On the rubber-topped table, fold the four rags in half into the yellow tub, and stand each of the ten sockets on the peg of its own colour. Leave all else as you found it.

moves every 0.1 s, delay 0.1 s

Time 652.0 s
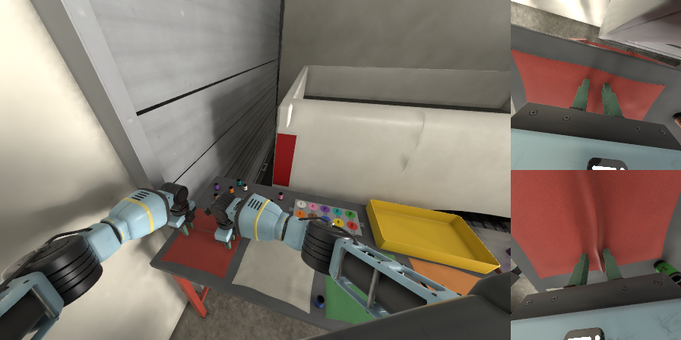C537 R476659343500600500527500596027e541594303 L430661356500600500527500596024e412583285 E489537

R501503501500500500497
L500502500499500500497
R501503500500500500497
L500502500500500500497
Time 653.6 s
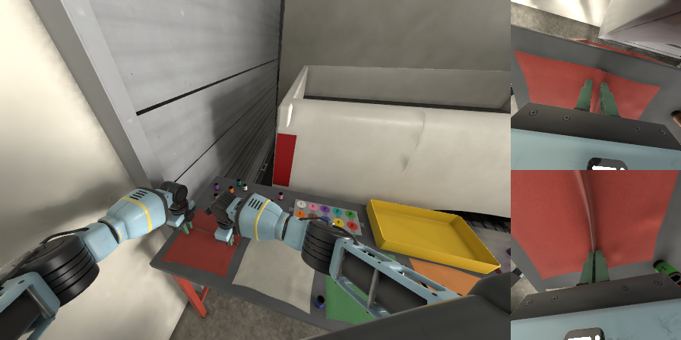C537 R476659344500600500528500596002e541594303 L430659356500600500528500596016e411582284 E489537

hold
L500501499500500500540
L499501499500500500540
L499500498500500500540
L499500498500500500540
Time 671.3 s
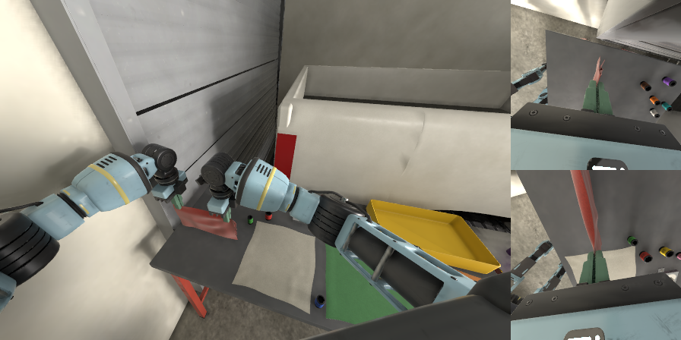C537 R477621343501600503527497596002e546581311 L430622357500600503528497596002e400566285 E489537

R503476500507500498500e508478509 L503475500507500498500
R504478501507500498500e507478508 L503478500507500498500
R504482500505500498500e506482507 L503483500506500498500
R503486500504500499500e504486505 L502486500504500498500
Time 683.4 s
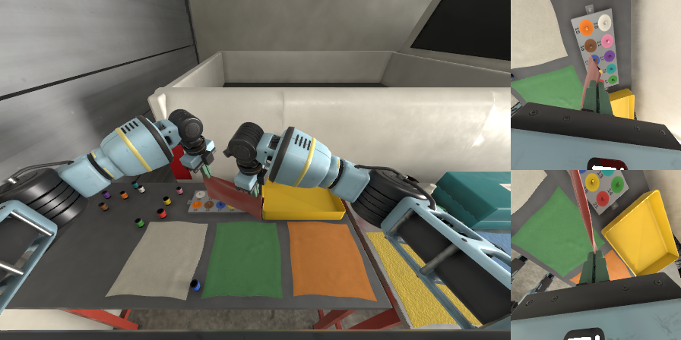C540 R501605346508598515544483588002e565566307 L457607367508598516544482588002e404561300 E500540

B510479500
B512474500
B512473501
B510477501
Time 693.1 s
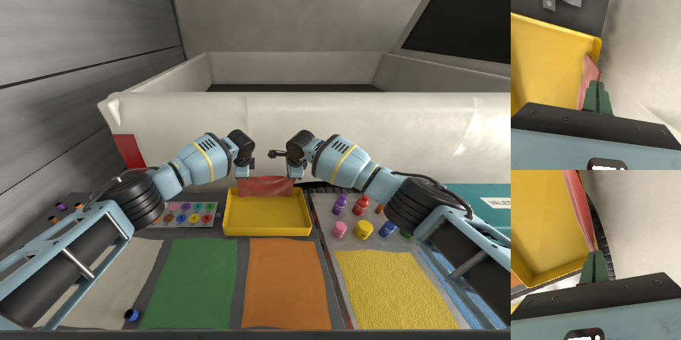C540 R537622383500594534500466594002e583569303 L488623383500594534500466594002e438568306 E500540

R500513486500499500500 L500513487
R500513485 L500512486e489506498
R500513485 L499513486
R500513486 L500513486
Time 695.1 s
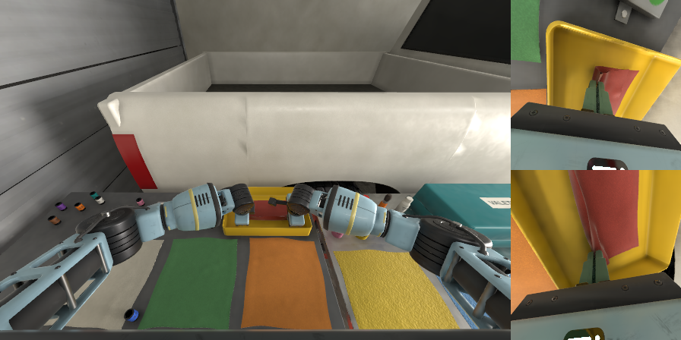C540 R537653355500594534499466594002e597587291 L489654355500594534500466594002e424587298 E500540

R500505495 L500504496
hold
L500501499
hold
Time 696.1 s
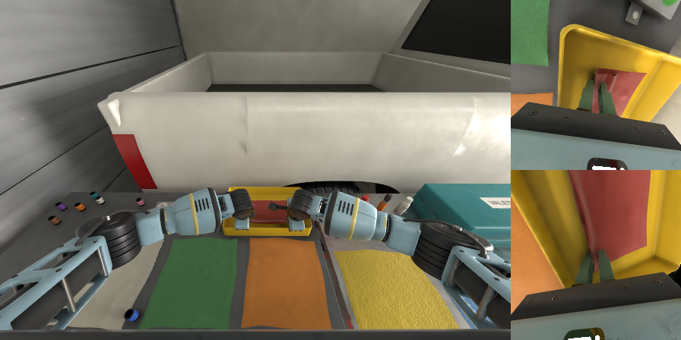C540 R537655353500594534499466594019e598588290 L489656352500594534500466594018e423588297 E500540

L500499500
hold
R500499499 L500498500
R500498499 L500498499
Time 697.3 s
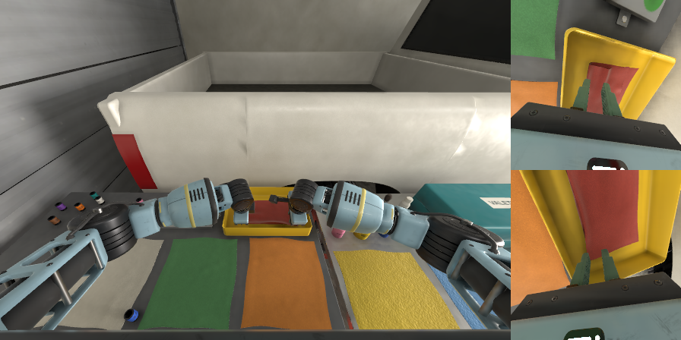C540 R537646351500595530499470595022e600583292 L489647351500595531500469595022e421583299 E500540

R500474495494500500500 L500474495494500500500
R500482497496500500500 L500483496496500500500
R500490498497500500500 L500490498498500500500
hold
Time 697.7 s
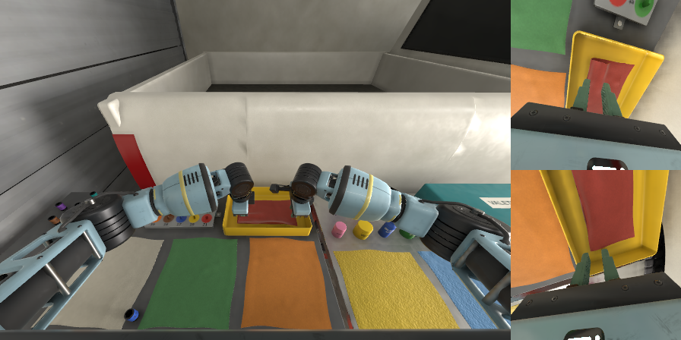C540 R537633349500598522499478598022e601577294 L489635349500598522500478598022e421578301 E500540

R500499500 L500499500
hold
hold
L499503505501500500478
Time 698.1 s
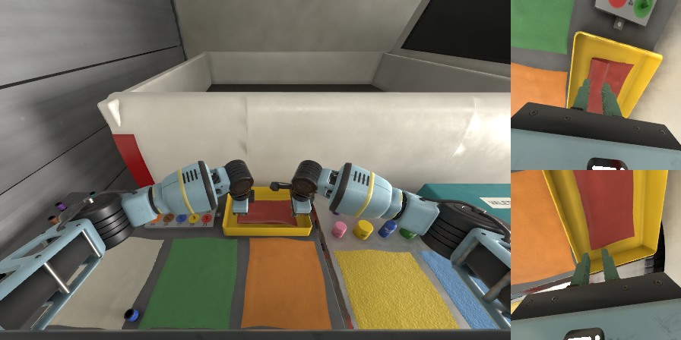C540 R537632349500598521499479598022e600577295 L489634349500598521500479598022e420578301 E500540

L498508512502500500500
L497514520503500500500
L497518527505500500500
L496520531507500500500e510503501
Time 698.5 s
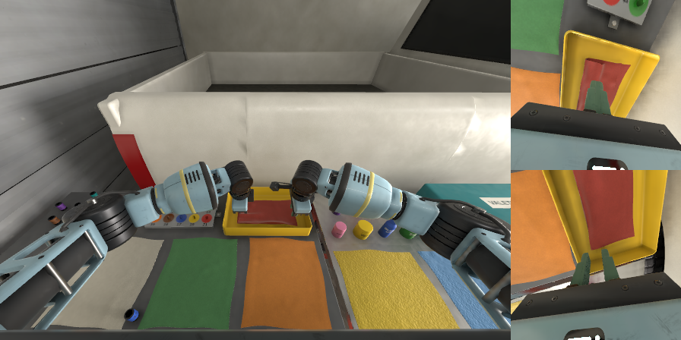C540 R537632349500598521499479598022e600577295 L488637354500597524500476597000e422579301 E500540

L495521532507500500500e511503501
L496521529506500500500e513505500
L496523522504500500500
L498522516
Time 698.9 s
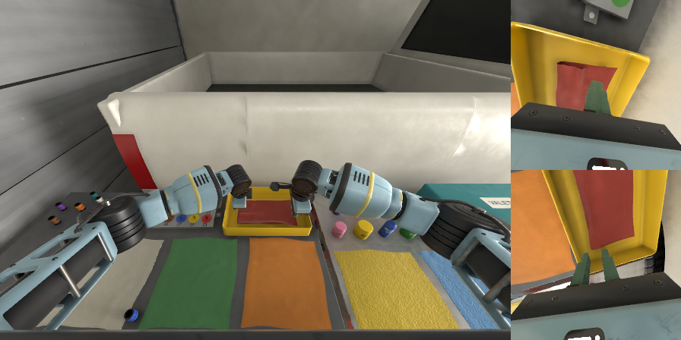C540 R537632349500598521499479598022e600577295 L486646367500595532500468595000e427581301 E500540

L499522511
L499516507
L500511504
L500508502
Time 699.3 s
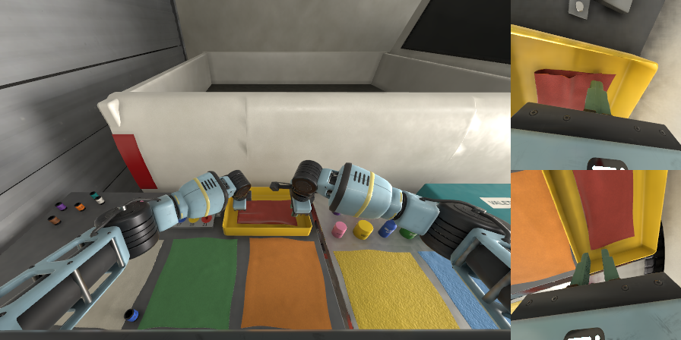C540 R537632349500598521499479598022e600577294 L485655372500594534500466594000e433584300 E500540

L500507500
L500504500
L500502501
hold
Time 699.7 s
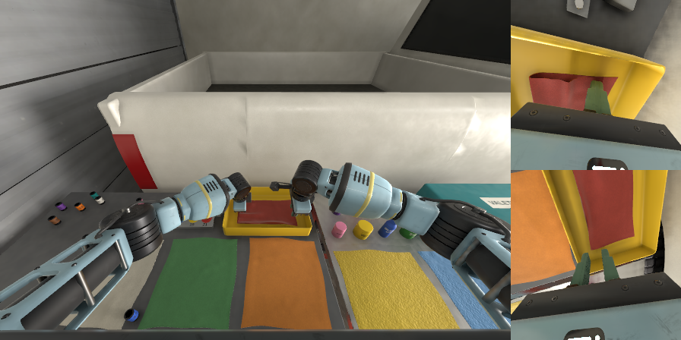C540 R537632349500598521499479598022e600577295 L485658373500594534500466594000e435585300 E500540

L500502500
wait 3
L500502501
L500502502
L500502503
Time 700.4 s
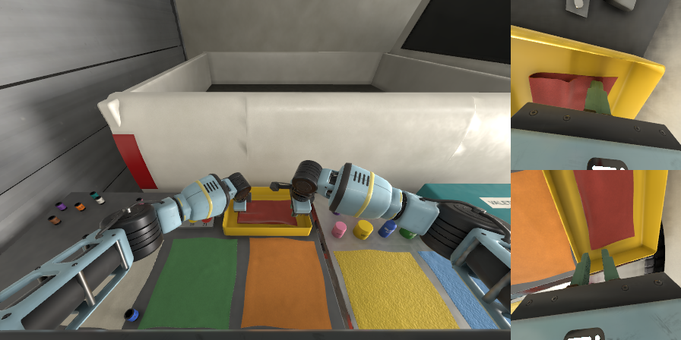C540 R537632349500598521499479598022e600577295 L485658373500594535500465594000e435585300 E500540

L499502504
L499502504
L499502503
L499502503
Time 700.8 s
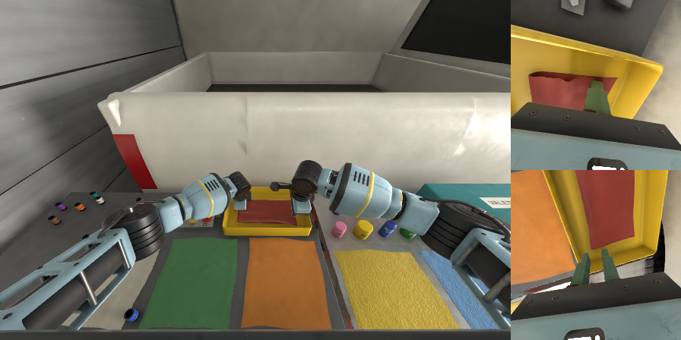C540 R537632349500598521499479598022e600577295 L485658375500594535500465594000e436585300 E500540

L500502504
L500502504
L500502503
L499502503
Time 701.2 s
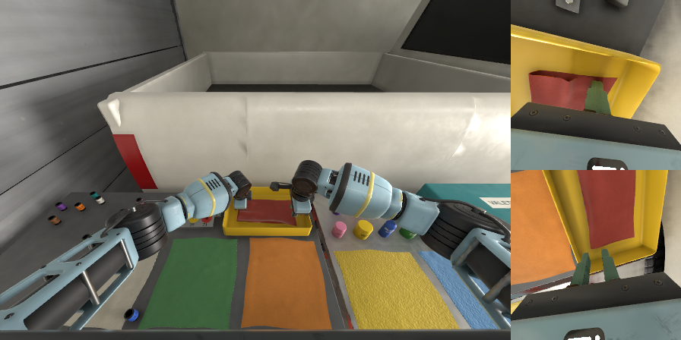C540 R537632349500598521499479598022e600577295 L485658376500594535500465594000e438585300 E500540

L499502503
L499502503
L500502503
hold
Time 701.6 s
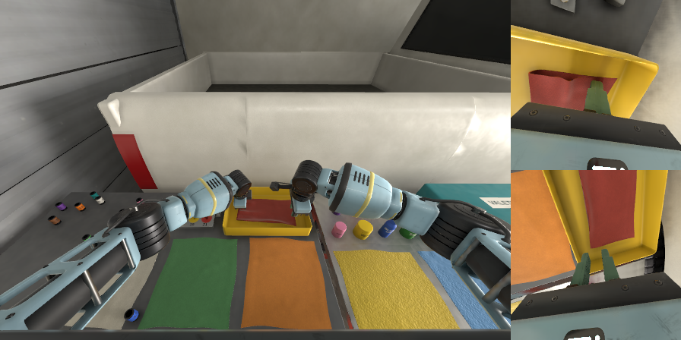C540 R537632349500598521499479598022e600577295 L485658377500594535500465594000e439584300 E500540

hold
hold
L500498500
L500493499
L500490499
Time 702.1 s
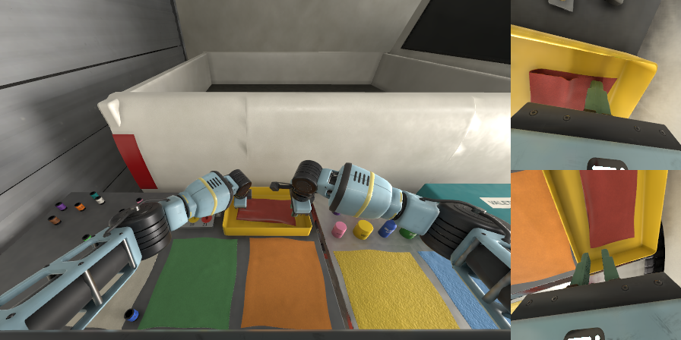C540 R537632349500598521499479598022e600577295 L485657377500594535500465594000e439584300 E500540

R500500500 L500490498
L500494499
hold
hold
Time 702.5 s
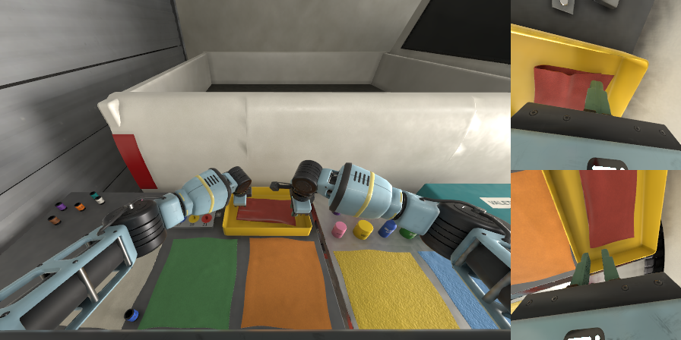C540 R537632349500598521499479598022e601577295 L485654377500594535500465594000e437583301 E500540

hold
R500500500500500500536 L500497499500500500540
L500493498500500500540
R500499499 L501486496500500500540e491492503
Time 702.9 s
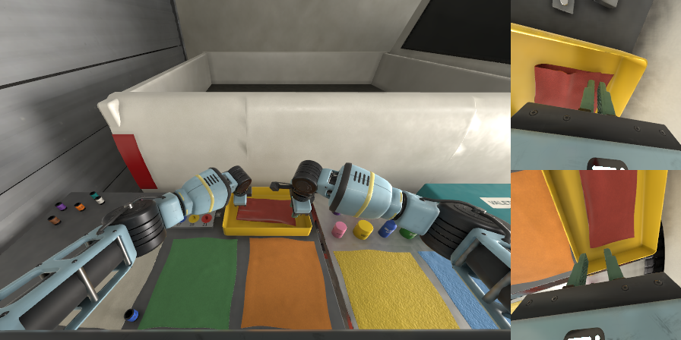C540 R537632349500598521499479598038e600577294 L485653377500594535500465594015e437583301 E500540

R501499498 L502481493500501500536
R502499495 L502480489498506502500
R502500491499500500500 L503481484496512504500
R503500488498500500500 L504480480496515505500
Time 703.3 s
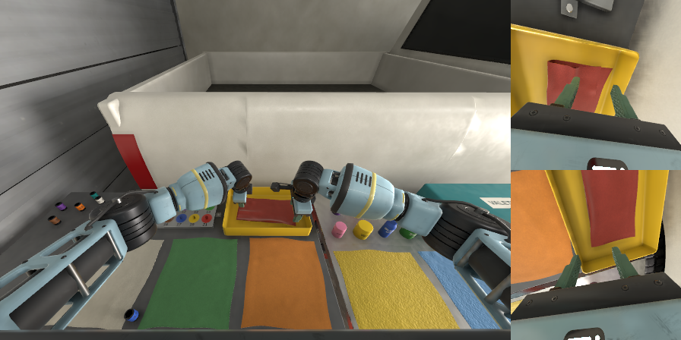C540 R538632347500598521499479598058e601577294 L486645373500594533506467594058e432580302 E500540

R504500487498500500500 L505481477496517505500
R505501486498500500500 L505485476495518505500
R505501485498500500500 L505488477496518505500e492490503
R504502487498501500500 L505493480497518505500
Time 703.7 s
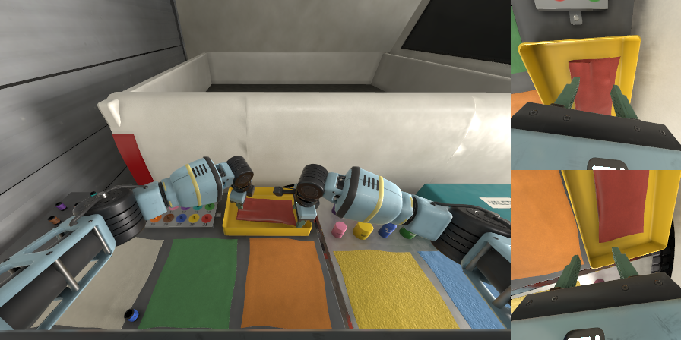C540 R539632341500598518499482598058e604577292 L488637363501596527533474591058e427576303 E500540

R503501490498501500500 L504496484497519504500
R503501491498500500500 L503499485497519503500
R503501490498500500500 L503499485498518503500
R503502489 L504500485498518504500
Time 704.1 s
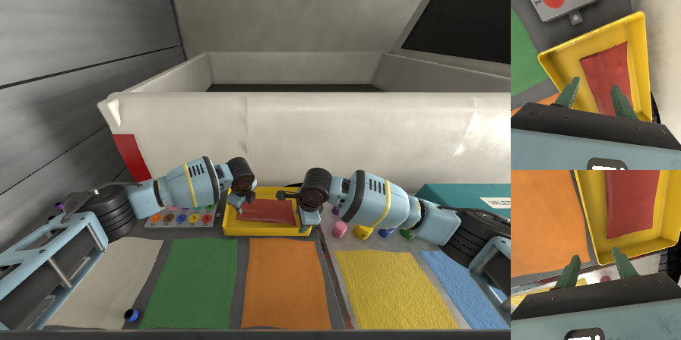C540 R541632337500599515500485599058e607577290 L490635355502597523559480578058e423574303 E500540

R504502489499501500500 L504500485497519504500
R504502490498501500500 L504500484497519503500
R503502490 L503500485498518503500e496495501
R503502489498500500500 L503501484498518503500
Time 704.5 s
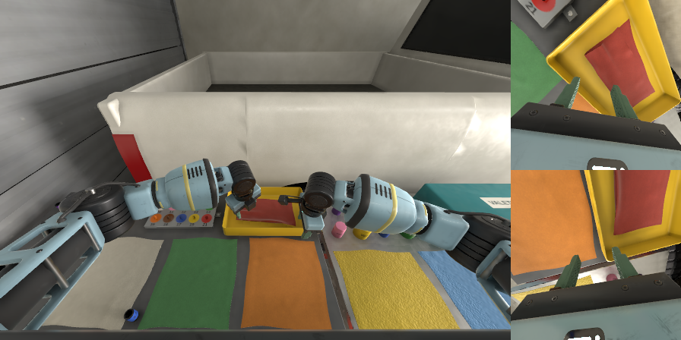C540 R542633332500599513501487599058e609578288 L492635348503598519580486559058e422573303 E500540

R504502488 L503500484498518503500
R504502489499501500500 L504500484498519504500
R504502489498501500500 L504500484498519504500
R504502489 L504501484497518503500
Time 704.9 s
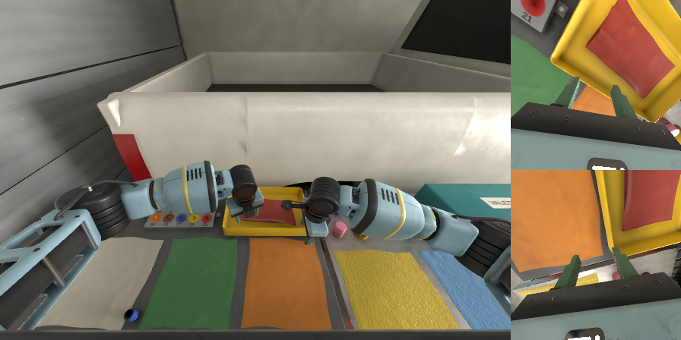C540 R544634327500599512501488599058e612579286 L493635342503599516592491537058e421571303 E500540

R503502489499500500500 L503500485497518503500
R503503489498501500500 L503500484498519503500
R503503489 L503501484498519504500e502494502
R503503490498500500500 L503502485498518504500
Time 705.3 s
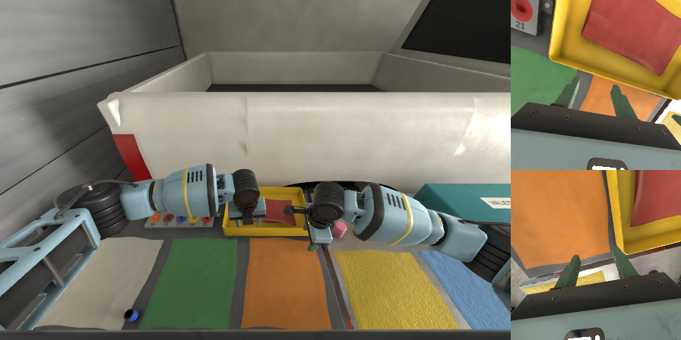C540 R545635322500600509503491600058e614579284 L495636334502599512600497506058e421571304 E500540

R503503490 L503502485498518503500
R503503489499500500500 L502503485498518503500
R503504490499501500500 L502503487498519502500
R502504491 L503504487499519501500
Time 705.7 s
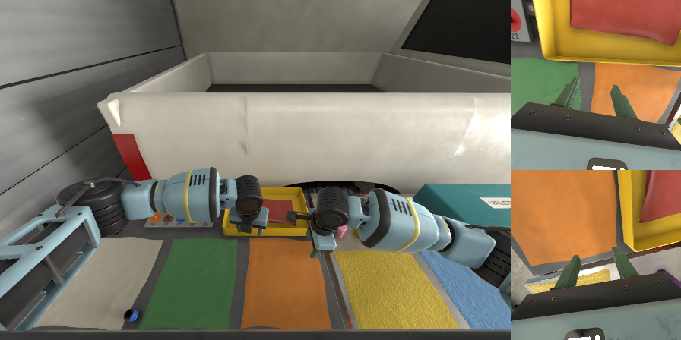C540 R547636318500600507502493600058e616580282 L496636328500600509598501482058e422569304 E500540

R502504491499500500500 L503505487499519501500
R502504490499500500500 L503505488499519501500
R502505490499501500500e503499497 L503505488499519501500
R502506491499501500500 L503506488499518501500
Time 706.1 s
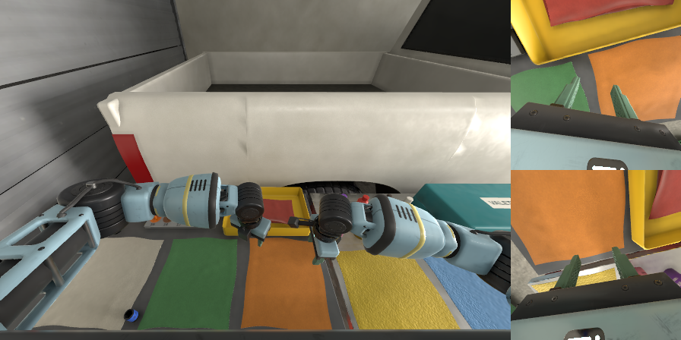C540 R548638313500600506503494600058e618580280 L497638322501600507587502450058e422570304 E500540

R502505491499500500500 L503506488499518501500
R501505491498500500500 L503507488498519501500e502498501
R501505491 L502506488499519501500
R501506491 L502506488499519501500
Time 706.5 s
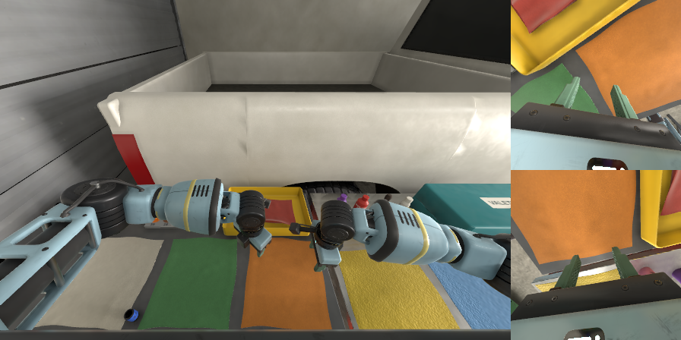C540 R548641309501600504504496600058e619581279 L498641316502600505569502428058e423570304 E500540

R501506491499501500500 L503506487499519501500
R502505490 L503506487499518501500
R502505490499500500500 L502506488499518501500
R502505491499500500500 L503506488499519501500
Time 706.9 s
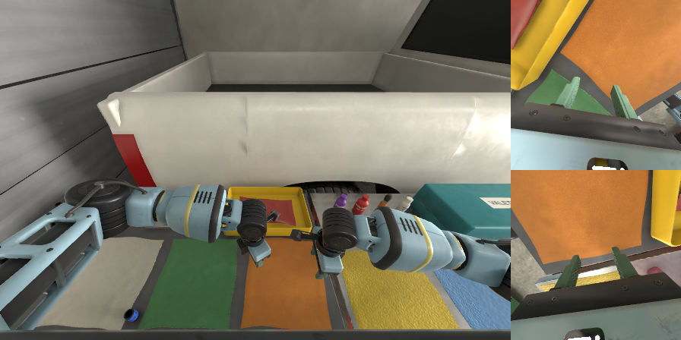C540 R549643305501600503505497600058e620582277 L499644311502600503546502411058e424570304 E500540

R501505492 L503506488499519501500
R501506491499501500500 L502506488499519501500
R501506490 L502506488499519501500
R501505491499500500500 L502506488499518501500e506497502
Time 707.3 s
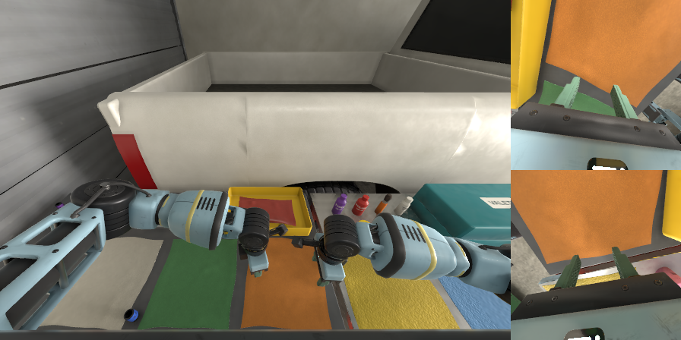C540 R549645302501600501506499600058e621583275 L500646306501600502521501402058e425571304 E500540

R502504492 L502505489499517501500
R502504494 L502503492499512501500
R501503496 L501503495499507501500
R500501498499500500500 L501502498499504500500
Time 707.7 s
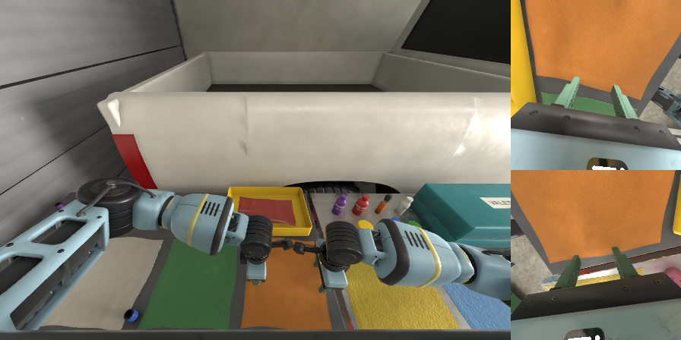C540 R550647298501600501506499600058e622584273 L501648301500600500496500400058e428570305 E500540

hold
hold
hold
R500504501 L499504499
R500509501 L499509498
